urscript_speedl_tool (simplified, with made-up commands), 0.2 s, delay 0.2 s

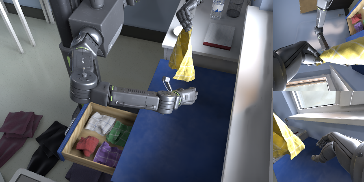R 177 867 721, 1 64 76, 100 0 -2, 34, tips 12 16 104, 17 63 105, 4 63 105, -11 63 102, -23 65 91. L 186 678 885, 19 54 -82, 90 23 37, 0, tips 11 -35 106, 17 -43 106, 3 -40 106, -10 -38 102, -23 -40 91. Base. Camera 1217, -2 77 64, 100 3 0

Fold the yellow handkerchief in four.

right: speedl(in_tool([0.000, 0.000, 0.000, 0.00, 0.00, 0.00]), a=5)
right: rq_move(146)
right: set_thumb([0.000, 0.000, 0.000])
right: set_index([0.000, 0.000, 0.000])
right: set_middle([0.000, 0.000, 0.000])
right: set_ring([0.000, 0.000, 0.000])
right: set_little([0.000, 0.000, 0.000])
left: speedl(in_tool([0.004, 0.009, -0.007, 0.30, -0.26, 0.40]), a=5)
left: rq_move(255)
left: set_thumb([0.000, 0.000, 0.000])
left: set_index([0.000, 0.000, 0.000])
left: set_middle([0.000, 0.000, 0.000])
left: set_ring([0.000, 0.000, 0.000])
left: set_little([0.000, 0.000, 0.000])
set_base([0.000, 0.000, 0.00])
